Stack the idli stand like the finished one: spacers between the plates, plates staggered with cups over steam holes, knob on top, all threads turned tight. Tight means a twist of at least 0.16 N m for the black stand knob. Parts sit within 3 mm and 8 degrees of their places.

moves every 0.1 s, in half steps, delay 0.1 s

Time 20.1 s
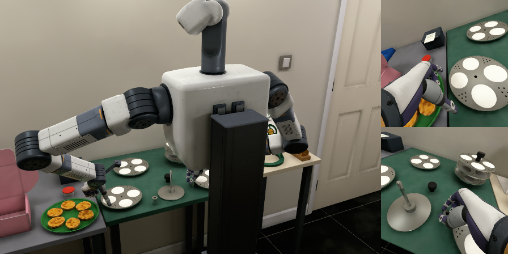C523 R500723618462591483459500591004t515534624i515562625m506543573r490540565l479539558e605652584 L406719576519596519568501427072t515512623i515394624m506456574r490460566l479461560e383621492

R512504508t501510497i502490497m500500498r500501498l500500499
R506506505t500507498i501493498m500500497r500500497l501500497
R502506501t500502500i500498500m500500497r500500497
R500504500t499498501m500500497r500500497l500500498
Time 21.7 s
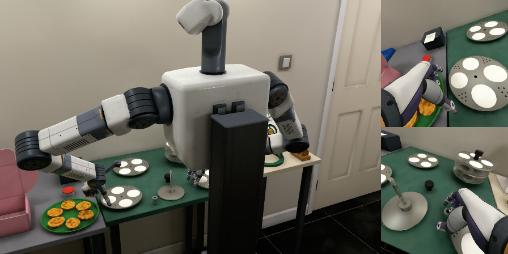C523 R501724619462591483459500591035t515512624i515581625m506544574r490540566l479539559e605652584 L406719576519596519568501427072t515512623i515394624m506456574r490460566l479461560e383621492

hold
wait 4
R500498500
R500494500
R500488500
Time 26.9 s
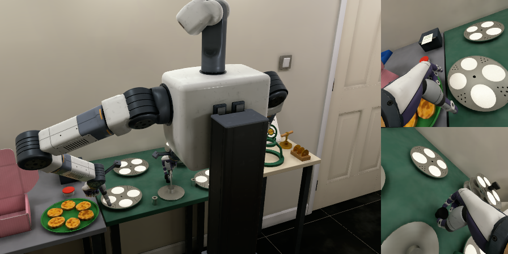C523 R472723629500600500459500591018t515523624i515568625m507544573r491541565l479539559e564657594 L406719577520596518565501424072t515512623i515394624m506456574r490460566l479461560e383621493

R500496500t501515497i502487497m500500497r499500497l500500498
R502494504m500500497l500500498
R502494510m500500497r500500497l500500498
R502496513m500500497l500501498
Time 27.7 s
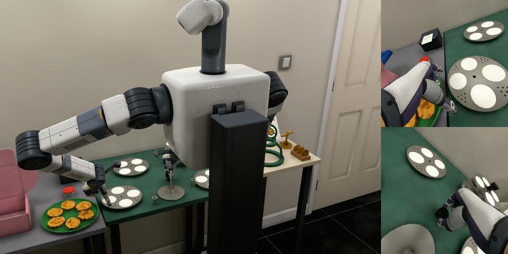C523 R473723632500600500459500591017t515524624i515568625m507544565r490541558l478540553e564657595 L406719577520596518565501424072t515512623i515394624m506456574r490460566l479461560e383621493

hold
Rm500501499r499501499l500501499
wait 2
Rt500507499i501493499
Rt501500500i500499500m500499500r501500500
Rt500498500i500502500
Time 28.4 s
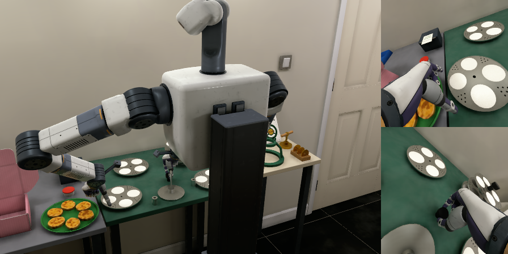C523 R473723632500600500459500591017t515524624i515568625m507545562r490542556l478542551e564657595 L406719577520596518565501424072t515512623i515394624m506456574r490460566l479461560e383621493

Rt500496500i500504500
Rt500490500i500510500m500500503r500499502l500499501
Rt500479500i500522500m500499506r500497503l501497503
Rt501474500i501526500m500499507r499499506l501497504
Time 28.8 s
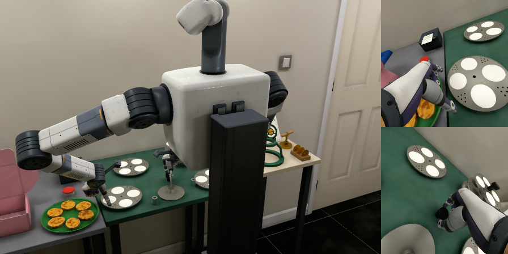C523 R473723632500600500459500591029t515516625i514577626m507544564r491541557l478541552e564657595 L406719577520596518565501424072t515512623i515394624m506456574r490460566l479461560e383621493

Rt501479499i501521499m500500506r500499504l501499505
Rt500485498i501514498m500501505r500500503l500500504
Rm500501504r500500502l500499503
Rr500500502l500500502
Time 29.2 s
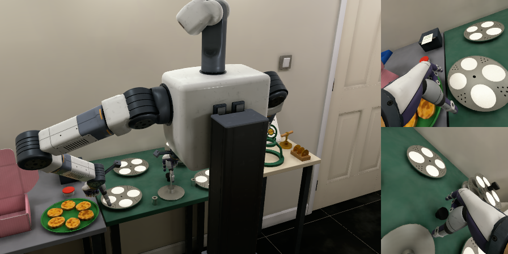C523 R473723632500600500459500591069t515490624i515604624m507543572r490540563l479539557e564657595 L406719577520596518565501424072t515512623i515394624m506456574r490460566l479461560e383621493

Rr500500502l500500502
R500494500r500500502
R500486500
R491482495499498502500
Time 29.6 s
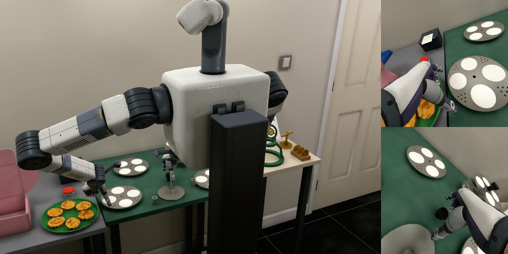C523 R473722632500600500459500591071t515488623i515604624m507544574r490540565l478539559e565657596 L406719577520596518565501424072t515512623i515394624m506456574r490460566l479461560e383621493

R475484484499494504500
R457490471496486507500
R442498461494478510500
R431500454491472516500e475498502
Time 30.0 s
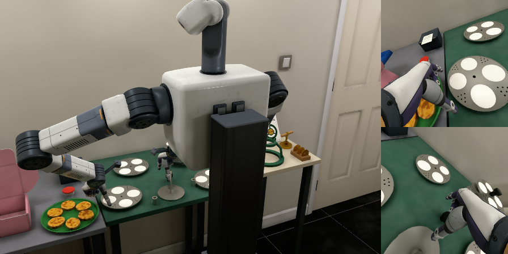C523 R465720626495600497450500587071t515488623i515604624m507544574r490540565l478539559e561657595 L406719577520596518565501424072t515512623i515394624m506456574r490460566l479461560e383621493

R427500451489468519500e475494505
R428500452487466518500e471492507
R430498453489468517500e464492506
R437500460490476512500
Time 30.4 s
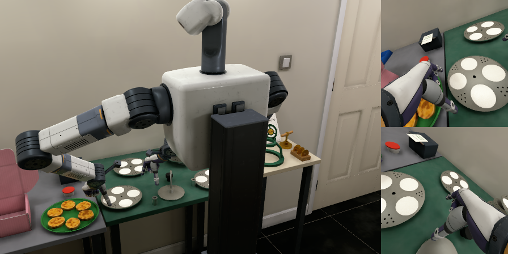C523 R448720615484598486431499572071t515488623i515604624m507544574r490540565l478539559e554655596 L406719577520596518565501424072t515512623i515394624m506456574r490460566l479461560e383621493

R446500465492484509500
R460500473496492505500
R472500481
R483500489 L500500500
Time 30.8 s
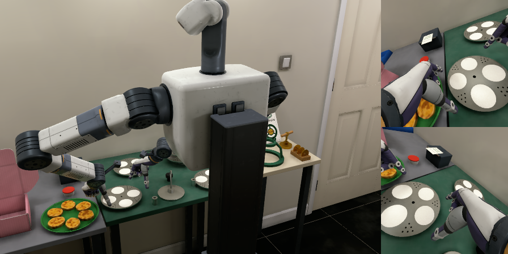C523 R439719609482596481425499566071t515488623i515604624m507544574r490540565l478539559e547655595 L406719577520596518565501424072t515512623i515394624m506456574r490460566l479461560e383621493

R494500495
hold
hold
R500510500 L500510500
R501522498 L501522498
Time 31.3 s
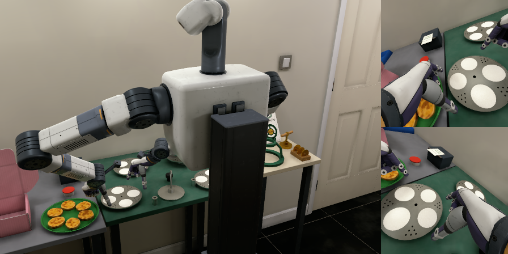C523 R438719608482596481425499567071t515488623i515604624m507544574r490540565l478539559e546655594 L406719577520596518565501424072t515512623i515394624m506456574r490460566l479461560e383621493

R501530498 L503530500
R501532498 L500534500
R501530498 L501532498
R503526500 L501528498
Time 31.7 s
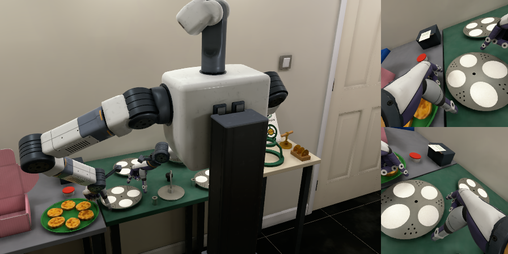C523 R438726608482596481425499567071t515488623i515604624m507544574r490540565l478539559e545657592 L407726577520596518565501424072t515512623i515394624m506456574r490460566l479461560e385626494

R500520500 L500520500
R500514500 L501512498
L500506500
R501504498
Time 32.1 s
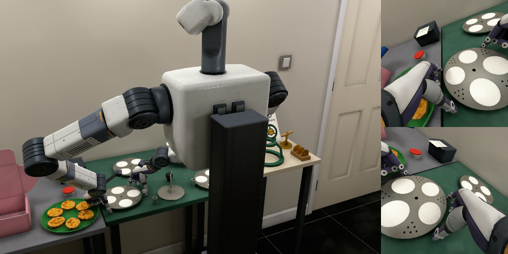C523 R438729608481596481425499567072t515487623i515604624m507544574r490540565l478539559e544657591 L407729577520596518565501424072t515513623i515394624m506456574r490460566l479461560e386628495

Ri500502499
L501504498502500501500
Rt500501500i500503499
Lt500498501
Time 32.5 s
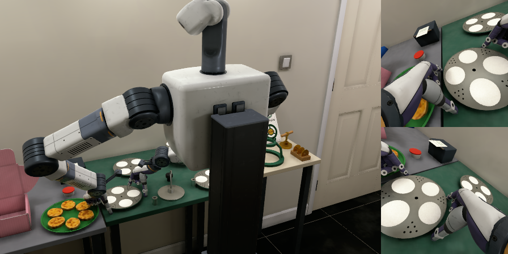C523 R438729608482596481425499567071t515487623i515603625m507544574r490540565l478539559e544657591 L407729577520596518565501424073t515513623i515394624m506456574r490460566l479461560e386628495

Ri499504498
R495500496i499501500 L505500504
R492496491 L509496508
R489494488 L512496510
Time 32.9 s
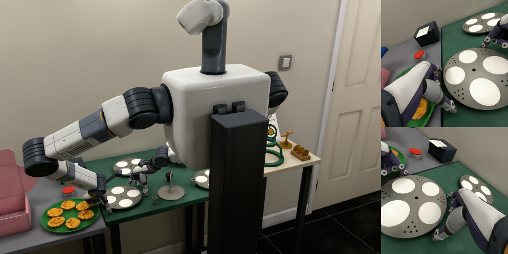C523 R438729607482596481425499567072t515488623i515606624m507544574r490540565l478539559e543657590 L407729577520596518565501424072t515512623i515394624m506456574r490460566l479461560e386628495

R491496489499500502500 L511496509
Ri501500500 L506498505
R498500499 Lt500501500
Ri501499501
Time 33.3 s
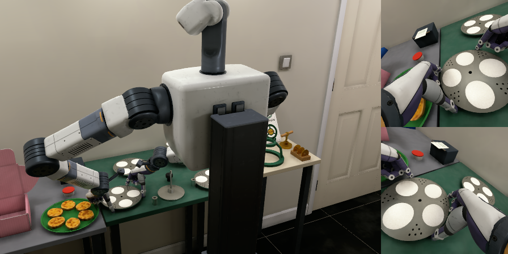C523 R436729605481596480425499567072t515488623i514607623m507544574r490540565l478539559e543657590 L409729579520596518565501424071t515511623i515394624m506456574r490460566l479461560e386628496

Ri501499501
hold
Ri502498501
Li501500500
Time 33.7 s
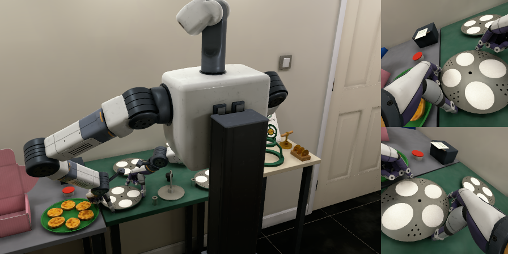C523 R436729606481596480425499567072t515488623i515606624m507544574r490540565l478539559e542657590 L409729579520596518565501424072t515512623i515394624m506456574r490460566l479461560e387628496

Rt501500500
Rt500510503i500496502 Lt500491502i501505502
Rt500515503i500492502m500500498r500501498l501501498 Lt500494502i500507502
Rt501516503i500490503m500500497r500500497 Lt500491502i500511503m500500499r500500499l500500499
Rt503511502m500500497l501501497 Lt501488503i501514504m500500497r500500497l501500497
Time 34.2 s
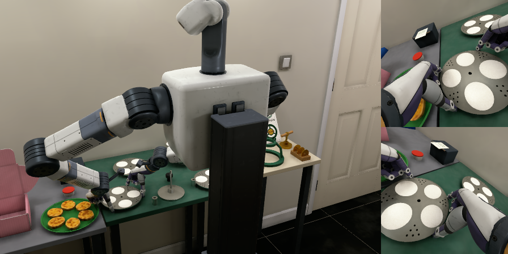C523 R436729606481596480425499567062t513496625i515601625m507544572r490541564l479540558e543657590 L409729579519596518565501424066t514509624i514398625m506456574r490460566l479461560e387628496

Rt504511501i501489503m500500497r500500497 Li502513503
Rm500500497r500500497l500500498 L503500503500502500500m500500497r500500497l501499497
R497496497m500500497r500500497l500500498 L505496504m500500497r500500497l501500497
R495486496t504510501i501494501m500500497r500500497l500500498 L505486504m500500497r500500497l500500498e493488505
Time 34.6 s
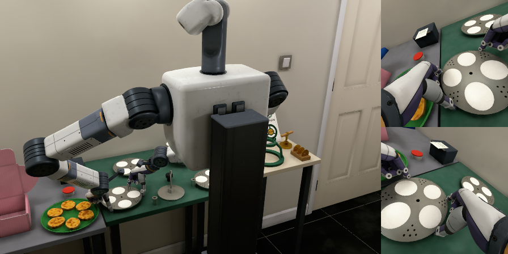C523 R437728606482596481426499567056t512499625i514596626m507544568r491540560l479540555e543657590 L409728578519596518565501424059t513504625i513405626m506456570r490460562l479460556e386628495

R494472495m500500497l500501498e505492512 L505472504m500500497r500500497l500500498
R495458493m500500497r500501498l500501498 L505460504
R498444493 L507448504m500500497r500499497l500499498
R497432495t505509501i502499500m500501498r499501498l500501498 L507434504
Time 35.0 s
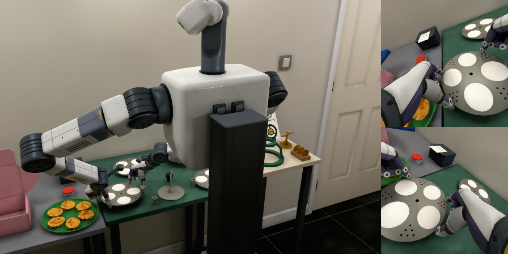C523 R437721606482596481426499567053t512500625i513592627m507544565r491541558l479541553e545656593 L408721578519597518565501424057t511503625i513405626m506456567r491460559l479460554e384623494

R503420497 L513420506t504493501m500500497l500499498
R514414499 L525414508r499499498
R534414503m500500499r500502499e541480535 L544416514501502498500m500499498l500499499
R554424507500500500500e560480535 L564426518501504498500
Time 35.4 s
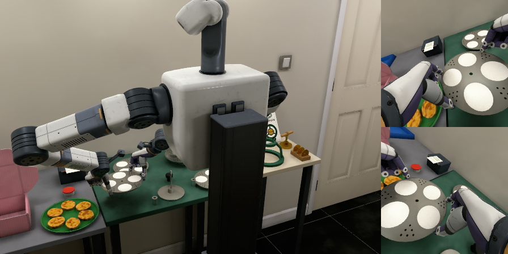C523 R441703607481596481426499567053t512501625i514592627m507545563r490542556l478542551e552653599 L412704579519596518565502424056t511502625i513405626m506456564r490459557l478459552e381615491

R573446510500502500500e573486525 L581444522t504493501i502507501r500498499l500499499e500502534
R586466513499502502500e585488517 L594464525500504500500
R590482514497502500500e592488510 L599480526500506500500
R593492514497502500500e593486505 L601492526
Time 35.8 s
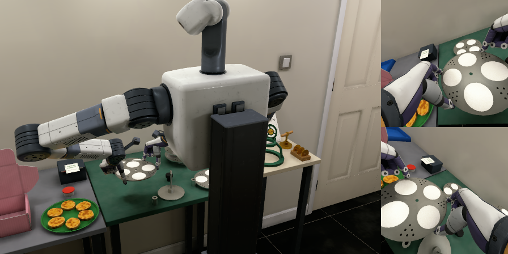C523 R459695611481596482427499569053t512501625i514592627m507545563r490543556l478542551e570650603 L430695584519597518563502422056t511502625i513406626m506455563r490457556l478458551e382619500

R593496514499502502500e594482501 L601498526500504497500
R593498514499502502500 L601498526500504497500
R587498511499502502500 L596496524501504498500
R576498510499502502500 L584498522501504498500
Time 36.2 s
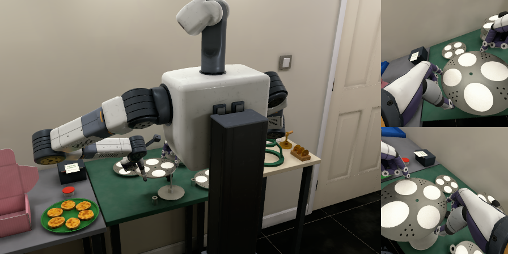C523 R480695615480596482429498570053t512501625i514592627m507545563r490543556l478542551e590645602 L450695589520596517561501421056t511502625i513406626m506455563r490457556l478458551e389630514

R562502508498502499500 L569502517501504498500e534532553
R546508505 L554510514
R527516502 L536516510500502500500
R510520498499500502500 L522520505
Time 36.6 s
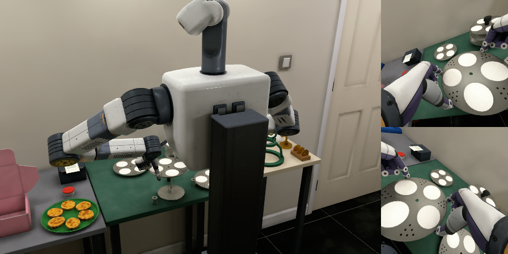C523 R491697617481597482430499571053t512501625i514592627m507545563r490543556l478542551e600642600 L461697591520597517560501420056t511502625i513406626m506455563r490457556l478458551e395636522

R501516496t506508501i501500500 L510516503501502498500
hold
L506500502
hold
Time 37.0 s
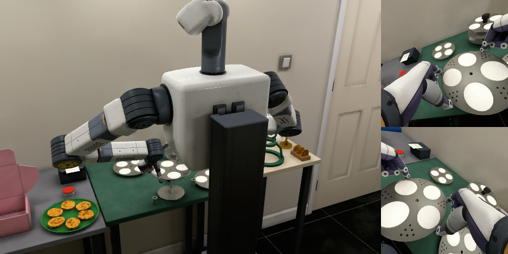C523 R492700617481596482430499571053t512501625i513593627m507545563r490543556l478542551e601642600 L462700591520596517560501420056t511502625i513406626m506455563r490457556l478458551e396637522

hold
hold
R494500498499496502500 L507498501500498500500
R492500501499492502500 L508500499500494500500
R490502502500490500500 L510500501501492498500
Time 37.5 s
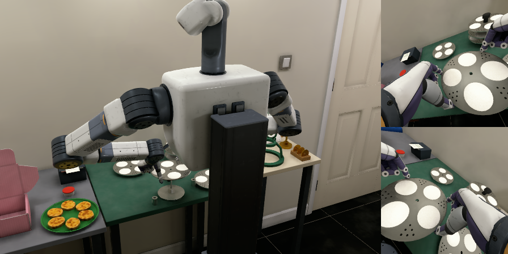C523 R492700618481596481428499569053t512501625i513593627m507545563r490543556l478542551e601642600 L462700591520597517562501421056t511501625i513406626m506455563r490457556l478458551e397638522

R489502504500490500500 L510502501501490498500
R490504502499490502500 L510504501501492498500
R493506499 L510506501500494500500
R494504498499496502500 L507506501
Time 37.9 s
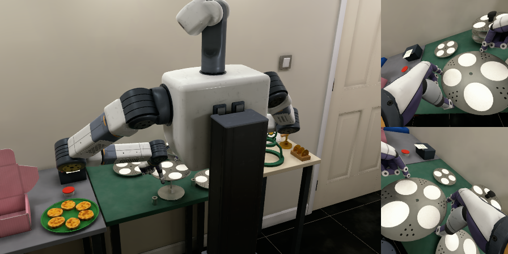C523 R491701619482596480424499565053t512501625i513593627m507545563r490543556l478542551e600640602 L463701591519597519567501426056t511501625i513406626m506455563r490457556l478458551e399641523

R494504495 L506504502
L505502504
hold
hold
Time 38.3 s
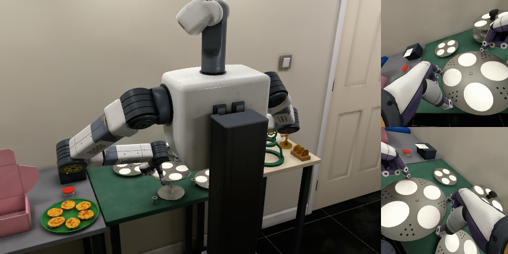C523 R491702620482596480423499564053t512501625i513593627m507545563r490543556l478542551e599640602 L463702591518597518567501426056t511501625i513406626m506455563r490457556l478458551e400641523

hold
R495500493 L506500502
R495504493 L506504502
R494508495 L506506502
R494508495 L506508502
R494508495 L506508502
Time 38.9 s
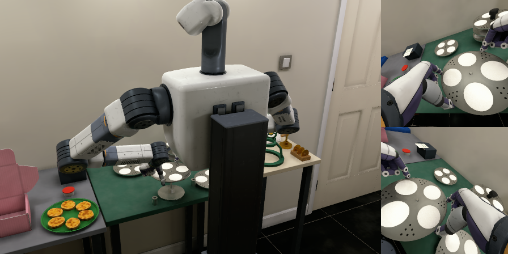C523 R491703620482596480423499564053t512501625i513593627m507545563r490543556l478542551e599641602 L463703591518597518567501426056t511501625i513406626m506455563r490457556l478458551e400642523

R494508495 L506508502e502498504
R495506493 L506506502e500496506
R495504493t507508501i501500500 L505504504
hold
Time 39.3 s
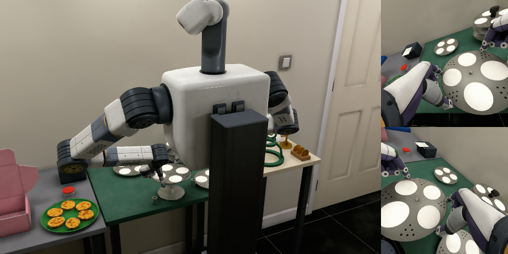C523 R491705620482596480423499564053t512501625i513593627m507545563r490543556l478542551e599641602 L463705591518597518567501426056t511501625i513406626m506455563r490457556l478458551e400642523

R494500495
hold
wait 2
R494508495 L506508502
R494518495 L506518502
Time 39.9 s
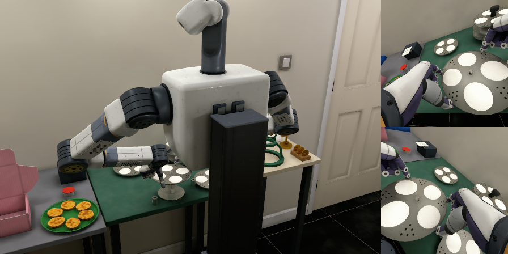C523 R491706620482596480423499564053t513501625i513593627m507545563r490543556l478542551e598642601 L463706591518597518567501426056t511501625i513406626m506455563r490457556l478458551e401642523

R495530493 L506530502
R495538493e488512495 L506538502
R495546493 L504544501
R494546495t502508501i502498501 L503546503
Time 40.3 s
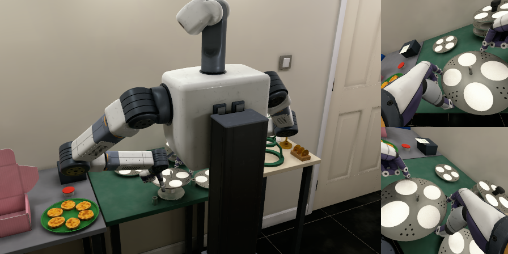C523 R491713620482596480423499564053t513501625i513593627m507545563r490543556l478542551e596644600 L463713591518597518567501426056t511501625i513406626m506455563r490457556l478458551e403645522

R494544495 L506544502501500498500e513514503
R494536495 L506536502
R494524495 L505524504
R494514495t505506501i502495501 L505514504
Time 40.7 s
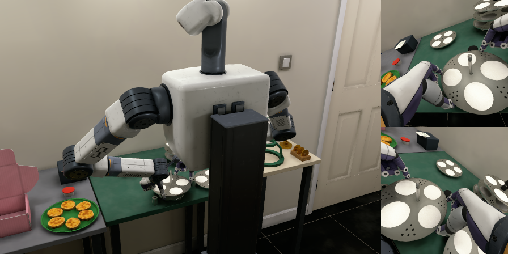C523 R491722619483596480423500564052t511503625i513594627m507545563r490543556l478542551e594647599 L463722591518597519568501426056t511501625i513406626m506455563r490457556l478458551e405647522

R495506496 L506506502
hold
Rt506507501
hold
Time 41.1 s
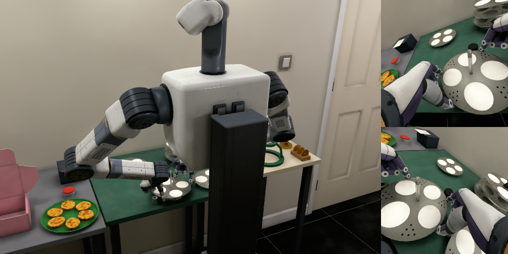C523 R491724620483596480423500564052t511503625i513594627m507545563r490543556l478542551e594648598 L463724591518597519568502426055t511501625i513406626m506455563r490457556l478458551e405648522

hold
R499496502t503504500i501498500 L503498500i502506501r500500501l500500501
R505492510502500501500t500499500i500499500 L498496496t504501500i502499500m500501504r500500503l501502503
R513482522502506501500t500497500i500503500 L492494491503500497500t503509499i502491499m500500506r500502507l501502506
R520472532500516500500t499495500i499506499 L488490487504498495500t502511498i501488497m500502508r500503508l501502507
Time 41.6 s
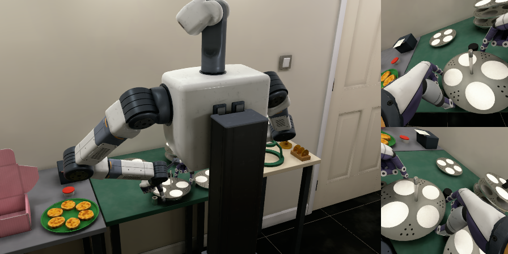C523 R492721622481596481424499565052t511502625i514594627m507545563r490543556l478542551e595646599 L462723590519596520568502426059t514504625i515404626m506456567r490458559l479460554e404647520

R524468536498528499500t501489499i500508499m500499504r500499502l500499501 L488486487505492494500t501509498i501490498m500501507r500502506
R524464539500538497500t502489498i501507498m500499506r500498506l501498505 L492480491509490489500m500500505r500501503l500501503
R523464538501540498500t503492498i502506498m500500506r500499505l500499503 L496480489510488488500i500499500r500500502
R520462538500540500500m500500506r500499503l501498504e510504488 L497482485510488488500e491496477
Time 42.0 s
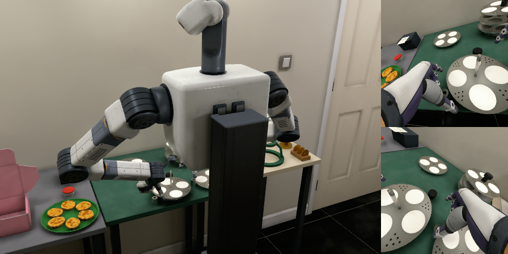C523 R497714630478596485443500582067t513490623i514600625m507544568r490541561l478540555e599647595 L461719588524593527573501431072t515512623i515394623m506457574r490460565l479461559e402647515

R519464537498532499500t502498500m499500505r500500502l501498503 L498488480508490491500e490496478
R517466536500522497500i500505498m499500504r500500502 L500492479505494494500
R514474527501512498500t501499500r500500502l500500502 L500498482
R510482516m500500501r500500502 L500500487
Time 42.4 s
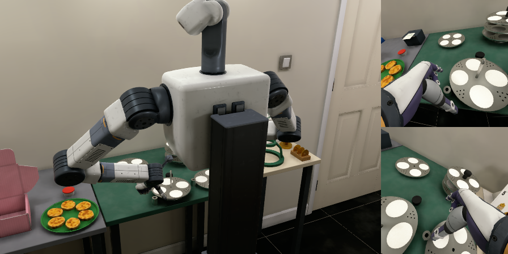C523 R500707638476597489459500591069t515488623i515601625m506544574r490541563l479538558e601646595 L461717584527591532576500435072t515512623i515394624m506456574r490460566l479461559e400646510

Rr500500502 L501500493
R500498503r500500502l500500501 L500500497
hold
Rr500499501
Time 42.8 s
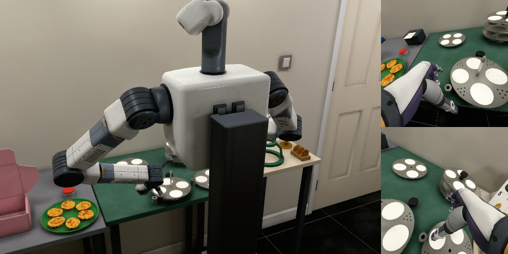C523 R501706639476597489459500591070t515488623i515601625m506544574r490541565l478539559e601646596 L461717583527591532576500435072t515512623i515394624m506456574r490460566l479461559e400646510

hold
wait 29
L500504500t500491502i500509502
L500510500t500488502i500511502
L500518500t500486501i500513501
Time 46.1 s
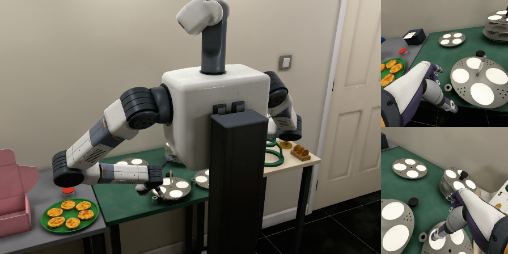C523 R501706639476597489459500591070t515488623i515601625m506544574r490540566l478539559e601646596 L461718583527591532576500435060t515505625i515403626m506456574r490460566l479461559e400646510

L500522500t500489500i500511500
L502524501t500491499i500510499
L502524501t500490500i500510500
L500518500t500489500i500510500
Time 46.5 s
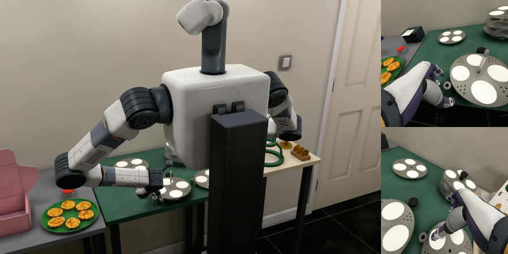C523 R501706639476597489459500591070t515488623i515601625m506544574r490540566l478539559e601646596 L461723583528591532576500435040t515491624i515417625m506456574r490460566l479461559e402648510

L498512499t500497500i500504500r500500499e502500504
L500506500t500493499i500507499m500500497r500500497l500499498
Lt500498500i500502500m500500501r499500500l501500500
Lt500497500m500500501r500500501
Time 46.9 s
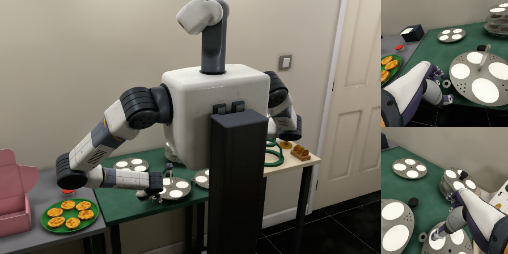C523 R501706639476597489459500591070t515488623i515601625m506544574r490540566l478539559e601645596 L461725583527591532576500435028t515483624i515425625m506456573r490460564l479461558e403649510

L500500500t500498500i500503500m500500501r500500501l500500501
Lt500499500i499500500r500500501
Li500499500
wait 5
Lt500489500i500511500
